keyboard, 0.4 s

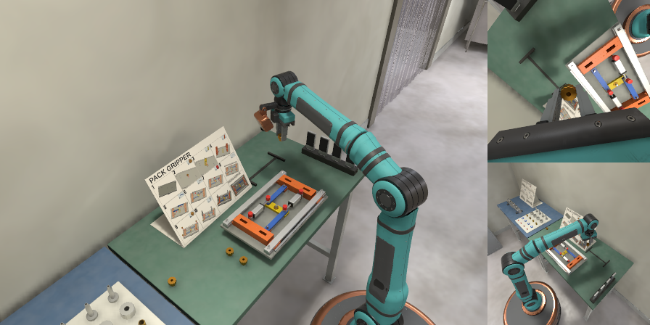R 133 861 1224, 0 100 0, 41 0 -91, 28. Base. Camera 1130, -1 63 77, 100 2 0

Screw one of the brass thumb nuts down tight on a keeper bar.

> d4 f93 s4 q5 x12
